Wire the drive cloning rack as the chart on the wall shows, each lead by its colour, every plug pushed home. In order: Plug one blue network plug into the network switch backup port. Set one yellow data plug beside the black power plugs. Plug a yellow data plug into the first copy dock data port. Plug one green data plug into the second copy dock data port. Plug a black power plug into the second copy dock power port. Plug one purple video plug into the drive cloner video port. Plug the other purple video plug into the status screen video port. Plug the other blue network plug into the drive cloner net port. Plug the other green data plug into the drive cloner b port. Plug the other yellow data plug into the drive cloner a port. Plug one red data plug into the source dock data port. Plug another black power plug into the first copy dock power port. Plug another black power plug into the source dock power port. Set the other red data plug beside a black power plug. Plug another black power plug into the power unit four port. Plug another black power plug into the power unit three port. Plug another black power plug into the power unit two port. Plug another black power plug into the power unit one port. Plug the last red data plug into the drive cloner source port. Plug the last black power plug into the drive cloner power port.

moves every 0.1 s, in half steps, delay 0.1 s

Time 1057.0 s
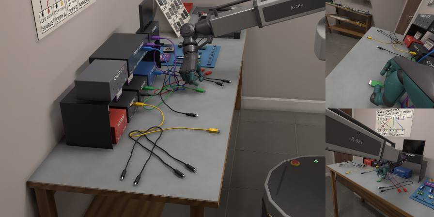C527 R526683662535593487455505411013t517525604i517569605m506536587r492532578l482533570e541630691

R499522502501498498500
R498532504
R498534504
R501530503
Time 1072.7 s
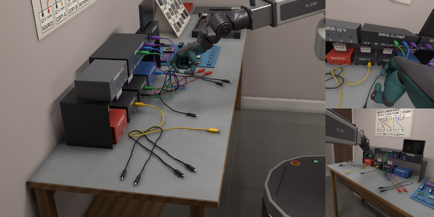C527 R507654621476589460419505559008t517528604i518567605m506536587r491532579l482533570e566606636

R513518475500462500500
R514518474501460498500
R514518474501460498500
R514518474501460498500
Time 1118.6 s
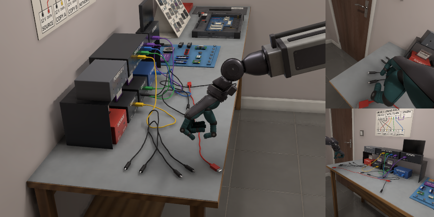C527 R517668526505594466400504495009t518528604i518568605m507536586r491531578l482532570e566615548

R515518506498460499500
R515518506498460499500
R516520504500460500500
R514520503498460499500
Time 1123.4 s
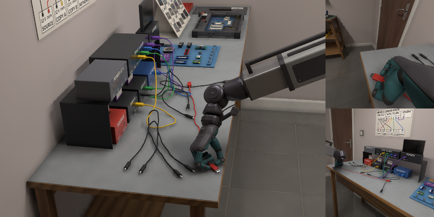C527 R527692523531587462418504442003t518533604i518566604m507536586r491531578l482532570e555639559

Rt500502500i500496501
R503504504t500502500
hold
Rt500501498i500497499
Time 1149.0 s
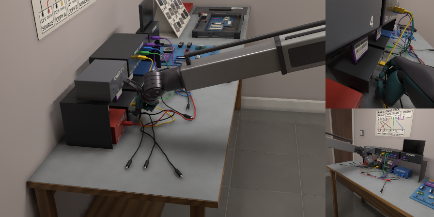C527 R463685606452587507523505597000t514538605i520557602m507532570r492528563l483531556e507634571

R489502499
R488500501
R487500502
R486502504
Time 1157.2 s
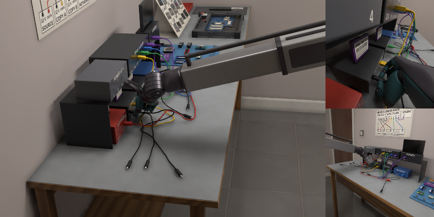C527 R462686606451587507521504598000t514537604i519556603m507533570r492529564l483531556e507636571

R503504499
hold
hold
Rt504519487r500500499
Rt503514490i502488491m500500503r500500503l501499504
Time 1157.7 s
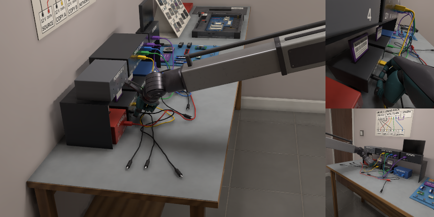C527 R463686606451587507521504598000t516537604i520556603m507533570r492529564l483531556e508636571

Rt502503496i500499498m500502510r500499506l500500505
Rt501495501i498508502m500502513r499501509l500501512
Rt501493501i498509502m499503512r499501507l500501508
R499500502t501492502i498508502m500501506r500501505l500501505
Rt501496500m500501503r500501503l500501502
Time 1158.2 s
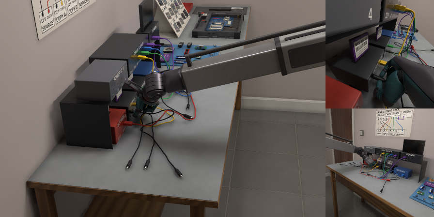C527 R463686606451587507521504598000t517536604i519560603m507534580r492529572l482531564e508636571

Rt501499499i500501500m500501503r500501503l500501502
R502498501t500501499i500499500l500501502
R510490499r500501502l500501502
R519478494r500502502l500500503
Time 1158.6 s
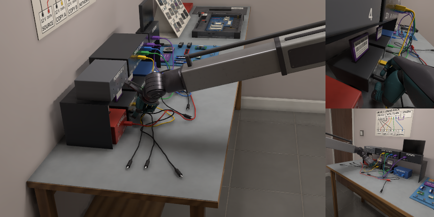C527 R463686605452587507521504598005t518530604i518566605m506536587r491530577l482532568e508636571

R526472482500492500500r500501501
R526472469500484500500
R521482457500474500500
R515492451498466499500
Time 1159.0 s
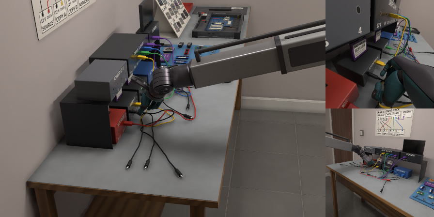C527 R468680600451587503513504599005t517531604i518565605m506536587r492532579l482532570e515631568

R511498447499462497500
R510498444499460497500
R510498444499460497500
R510498444500460500500
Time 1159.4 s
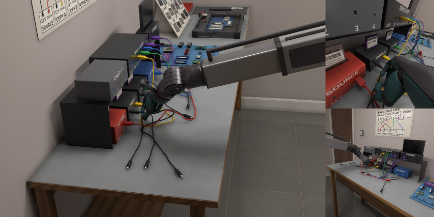C527 R470680588454588490486504599005t517531604i518565605m506536587r492532579l482532570e524629564

R507500445500460500500
R508500443499458497500
R508498443499458497500
R510496444500460500500
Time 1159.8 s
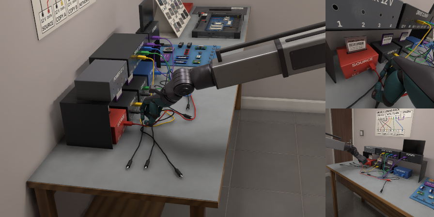C527 R472680577459589479461504592005t517531604i518565605m506536587r492532579l482532570e531629561

R509498446500460500500
R507498445499460497500
R507498445499460497500
R508498443501458498500
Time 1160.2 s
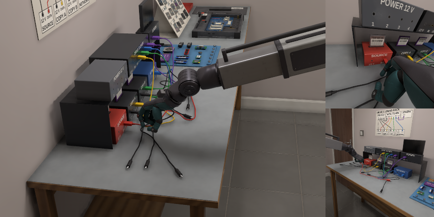C527 R475679563469590468433504575005t517531604i518565605m506536587r492532579l482532570e535628559

R508498443500458500500
R508498443500460500500
R508498443501460498500
R508500443501458498500
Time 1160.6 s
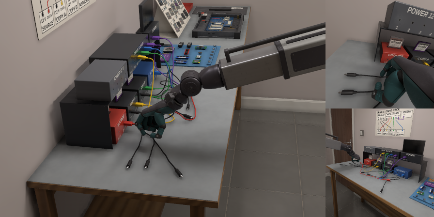C527 R477679552478590463417503555005t517531604i518565605m506536587r492532579l482532570e536628556

R505498444501458498500
R506498446501462498500
R506502451498466499500
R507510458498470499500
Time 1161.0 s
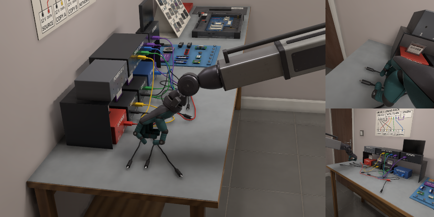C527 R479679538492591460404503526005t517531604i518565605m506536587r492532579l482532570e535627554

R503522474498480499500
R501532489
R499524497500498500500
hold
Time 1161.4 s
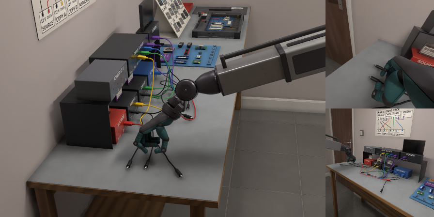C527 R480683533497591459401503515005t517531604i518565605m506536587r492532579l482532570e533631552

hold
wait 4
R493508501498502499500t500496500i499503501
R485516499499504497500
R483526498499506497500
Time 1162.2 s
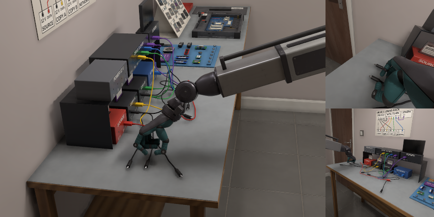C527 R479685533497591459401503515005t517530604i518565605m506536587r492532579l482532570e533632552

R488530498i500501500
R495528502500502500500
R499524502
hold
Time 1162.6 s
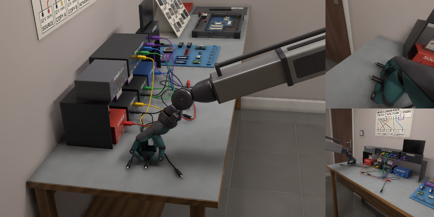C527 R477691532497591459402505518010t517527604i518568606m506536587r492532579l482532570e530637551

hold
hold
Rt500504500i500497500
Rt500505500i500496500
hold
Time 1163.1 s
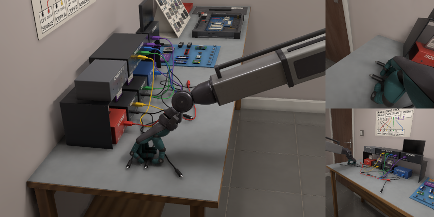C527 R477692532497591459402504518009t517527604i518567605m506536587r492532579l482532570e530638551

Rt500503500i500496500
Ri500496500
Rt500502500i500496500
Rt500502500i500496500
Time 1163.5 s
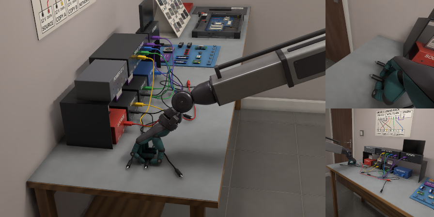C527 R477692532497591459402504518002t517532604i518563604m506536587r492532579l482532570e530638551

Rt500503499i501496499
Rt500503500i501495499
Rt500503500i501495499
Rt500502498i500497498m500500499r500500499
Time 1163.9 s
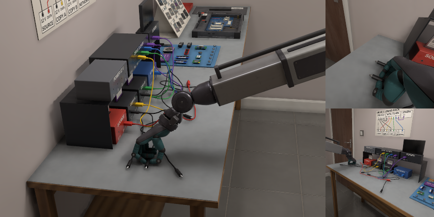C527 R477692532497591459402505518000t517535604i519559604m506536587r492532579l482532570e530638550

Rt502510494i502491494m500499496r500499496l501499497
R499502502t502517488i503485488m500498496l501499496
R499502502t503518488i504484488m500498496r500499496l502499496
R499504502t502519488i503483488m500498496r500499496l502499496
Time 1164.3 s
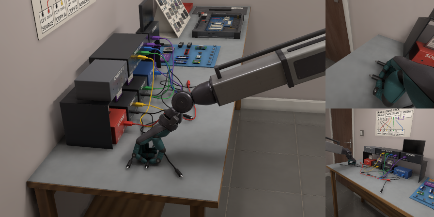C527 R477692532497591459402505518000t518536603i520557603m506535584r492531576l482531568e530638550

Ri503484490m500498496r500499496l501500496
Rt502520487m500499496r500499496l501499496
R499506502m500499496r500499496l501499496
Rm500499496r500499496l501500496
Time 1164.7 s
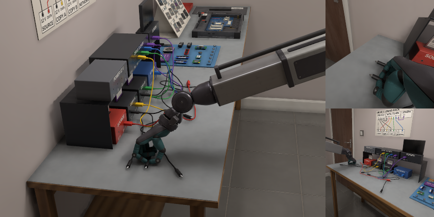C527 R477692532497591459402504518000t518537604i519556602m506533580r492530572l483531563e530638550

Rm500499496r500499496
Rm500499496r500499496
R499500502m500499496r500499496l500500498
R499486502
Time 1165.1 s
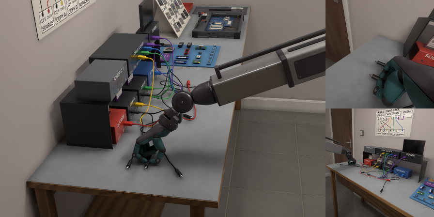C527 R477692532497591459402504518000t518537604i519556602m507532574r492528568l484531558e530638550

R499470502500506500500t503520485m500500497r500500496
R501458503500514500500
R504458502498524499500
R501462503498532499500
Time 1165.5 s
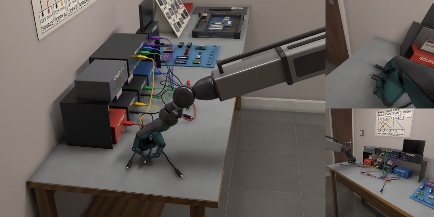C527 R477686532494591459403505525000t517537605i519556603m507532571r492528565l484530556e531634549

R498468508499536502500
R496476516501538503500
R496486525499540502500
R494494533500540500500
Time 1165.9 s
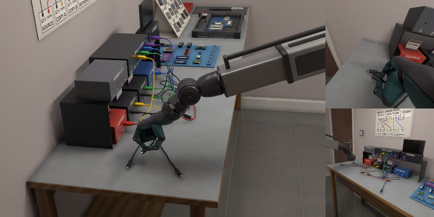C527 R476680534483591462413504549000t518537605i519556603m507532571r492528565l484530556e534628544

R491498538500540500500
R490498540500540500500
R490498540499540502500
R493500539502540501500
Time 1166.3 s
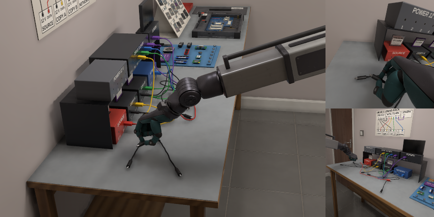C527 R474679542472590467431505572000t518537605i519556603m507532571r492528565l484530556e534627542

R493500539502540501500
R491500538500542500500
R491500538500542500500
R491500538500540500500
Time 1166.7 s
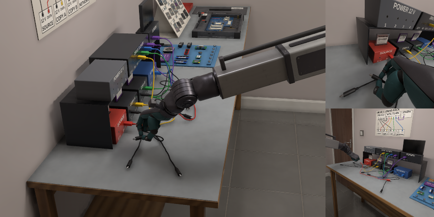C527 R472679550463590476455505589000t518537605i519556603m507532571r492528565l484530556e531627540

R491500538500540500500
R490502540502540501500t502518485i503486490m500501499r500501498l500501500
R491502538502540501500t502519485i503485490
R491500538500540500500t502520484i503485489
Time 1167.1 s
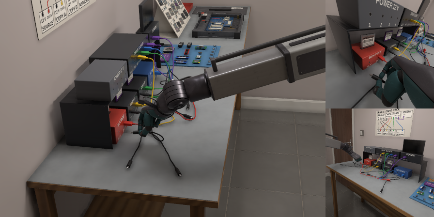C527 R469679558457589488482504598000t518537605i519556603m507532570r492529564l483531556e524628539

R490502535500540500500
R489508533500538500500
R486520526500534500500
R479534518500528500500t502518485i502486490
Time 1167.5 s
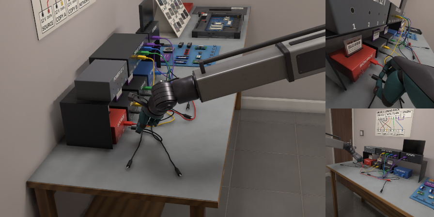C527 R468679565455589499507505600000t518538605i520556603m507533570r492529564l483531556e516629539

R473536513500518500500t502516487i502487492
R467524510500508500500t501512490i501491495m500499499r500500498
R475510509t501510492i501494497
R488502505i501494497
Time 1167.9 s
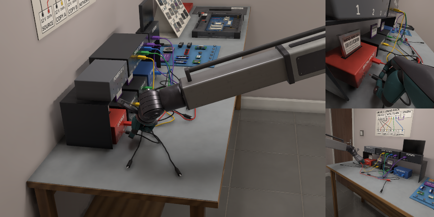C527 R462686568455589505521505598000t518538605i520556604m507533570r492529564l483531556e506634539

hold
Rm500501500r499500499
hold
R499500502
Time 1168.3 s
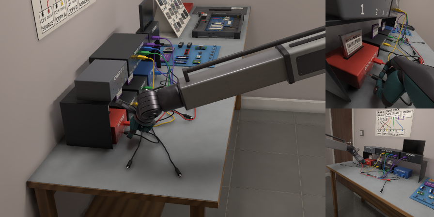C527 R461686568455589505521505598000t518538604i520557604m507532570r492529563l483531556e504635539

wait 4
R493496501499498497500
R488494501500498496500
R487496502
R489500503
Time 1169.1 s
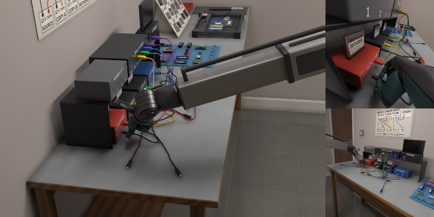C527 R459686568456590505520504598000t518538604i520557604m507533570r492529563l483531556e503634539

R491500504
R492500502
Rt501510492i501492496l501500501
Rt502512490i502490494
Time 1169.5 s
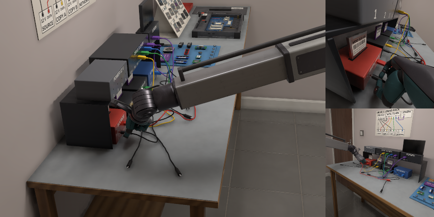C527 R457686568457590505520504598000t517538604i520557604m507533570r492529563l483531556e501634539

Rt502514489i502488493
Rt503516487i502486491
Rt502518486i501485489
Rt503519484i503483488
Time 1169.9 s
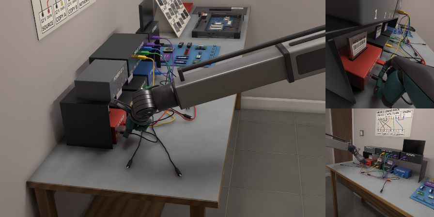C527 R457686568457590505521504598000t517538604i520557604m507533570r492529563l483531556e501634539

hold
R499500502498500499500t503516488i503487492
Rt503512490i502490494m500500499
Rt502509492i501493496
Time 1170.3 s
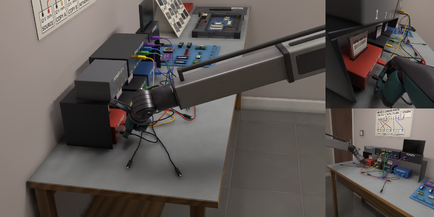C527 R457686568457590505520504598000t517538604i519557604m507533570r492529563l483531556e500634539

Rt502512490i502490494
R495498504501500503500t502514489i502488493
R493498505502500505500t503516487i503487491m500500501
R491498504501500507500t503517486i503485490
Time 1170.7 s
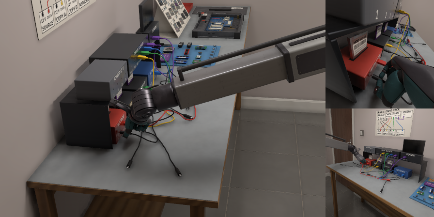C527 R457686568457590505521505598000t517538604i519557604m507532569r492529563l483531556e500634539

R487498502501500507500t504519484i503483488
R488498505
R488496505
hold
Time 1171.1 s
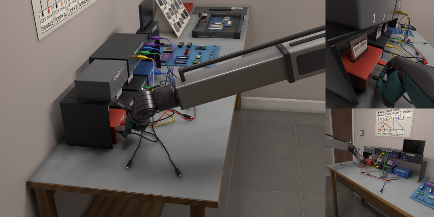C527 R456685569453588506521505598000t517538604i519557604m507532570r492529563l483531556e501634539

R491500504
R490504506
R490506506
R491506504
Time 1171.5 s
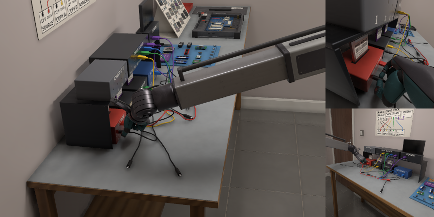C527 R455685569453588506520505598000t517538604i519557604m507532570r492529563l483531556e500634540

R490502501
R487500502
R486500504
R486500504t504518487i505482486
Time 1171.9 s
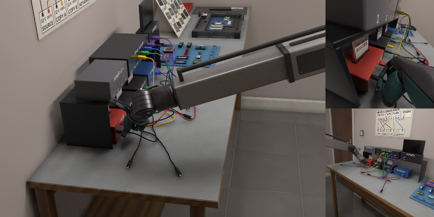C527 R455685569453588506521505598000t516538604i519557604m507532570r492529563l483531556e500635540

R486500506
hold
R486502504
R495502502
R502502501
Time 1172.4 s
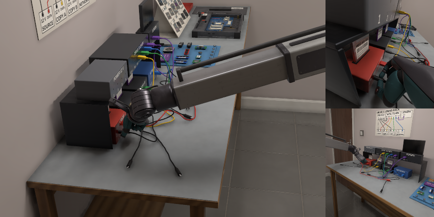C527 R454685569452588506521505598000t515538604i519557604m507532570r492529563l483531556e499635540

R504502500
hold
Rt503514490i503486490m500500499
Rt502511492i502489492
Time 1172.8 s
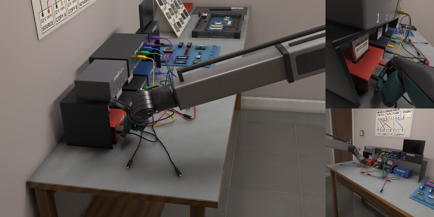C527 R455685569452588506520505598000t517538604i519557604m507532570r492529563l483531556e500635540

Rt502509495i502491494r500500499
Rt500503498i500497498m500500501l500500501
Rt499500500i498500500m500500501r499500500l500500499
Rt500499500i499501501r499500500l501500500
